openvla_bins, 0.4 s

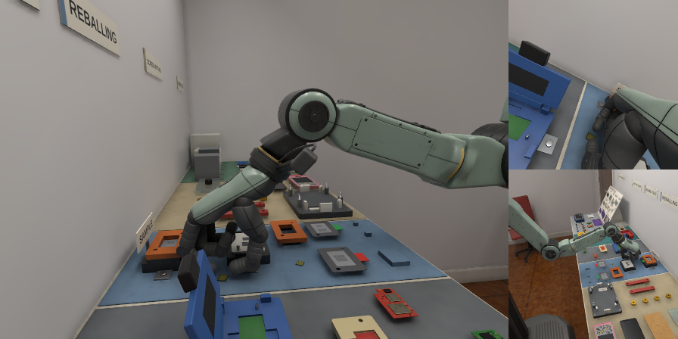R -45 155 395, 3 99 11, -100 2 10, 7, tips 22 38 128, 24 75 130, 8 52 90, -14 48 80. Base. Camera 234, -2 -98 -20

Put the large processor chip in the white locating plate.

127 135 129 128 128 128 12 128 129 128 128 127 128 128 128 128 128 128 128 128 128 128
